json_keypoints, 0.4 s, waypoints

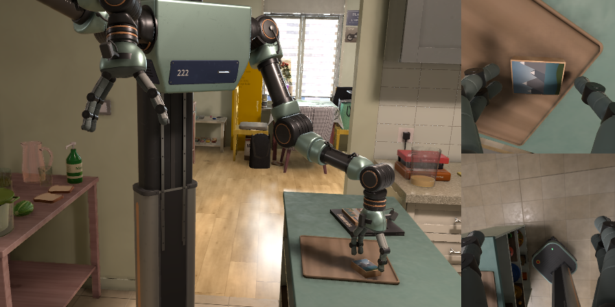R 418 -373 472, 31 -12 -94, -67 -73 -13, 126, tips 0 -75 146, 12 74 147, -12 74 147. L 512 301 47, 0 0 -100, 96 -27 0, 89, tips 0 53 146, 12 -53 147, -12 -53 147. Base. Camera 1240 -736 619, -78 58 -23, 59 80 3
{"right": {"points": [381.0, -359.1, 585.7, 467.2, -320.2, 481.8, 369.0, -426.8, 463.2], "thumb": [0.0, -74.9, 145.6], "index": [11.5, 73.6, 146.7], "middle": [-11.5, 73.6, 146.7]}, "left": {"points": [511.6, 301.4, 167.5, 563.9, 286.8, 47.5, 459.2, 316.2, 47.5], "thumb": [0.0, 53.0, 145.7], "index": [11.5, -53.0, 146.9], "middle": [-11.5, -52.6, 146.7]}, "base": [0.0, 0.0, 0.000]}

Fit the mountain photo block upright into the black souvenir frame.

{"right": {"points": [381.0, -359.0, 585.6, 467.3, -320.2, 481.7, 369.1, -426.8, 463.1]}, "left": {"points": [511.5, 302.2, 148.5, 559.2, 288.9, 28.6, 464.0, 315.8, 28.5], "thumb": [0.0, 49.2, 145.7], "index": [11.5, -46.8, 146.8], "middle": [-11.5, -44.6, 146.7]}, "base": [-0.2, 0.1, 0.000]}
